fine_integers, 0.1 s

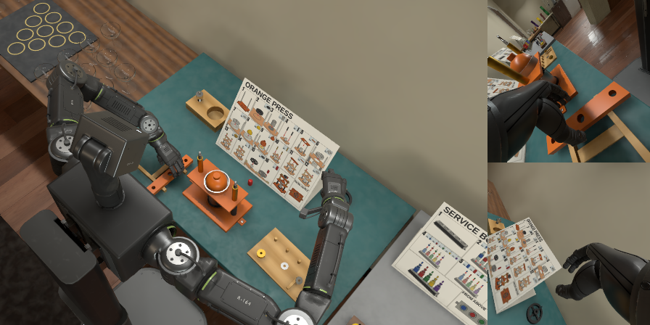R 559 -314 377, 35 24 -91, 74 52 42, 30, tips 12 18 105, 20 60 105, 6 61 105, -9 34 56, -18 33 50. L 394 198 68, 0 0 -100, 0 100 0, 60, tips 13 -3 104, 18 -76 105, 3 -76 105, -11 -77 102, -24 -78 91. Base. Camera -141 -567 1622, 41 32 -85, 68 -73 5
55931,-31424,37657,13287,25578,5666,3046,1249,1761,10478,2006,6026,10529,555,6109,10543,-865,3388,5573,-1839,3310,4980,39388,19809,6764,51,-31372,50,6016,1285,-309,10416,1777,-7579,10522,336,-7591,10515,-1074,-7655,10191,-2357,-7788,9072,0,0,0

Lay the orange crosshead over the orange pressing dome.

55935,-31438,37653,13285,25577,5661,3052,1256,1769,10479,2004,6031,10527,552,6104,10546,-873,3418,5527,-1807,3318,4904,39490,19775,5744,57,-31429,42,5008,1285,-909,10416,1777,-7079,10522,336,-7091,10515,-1074,-7155,10191,-2357,-7339,9172,0,9,3
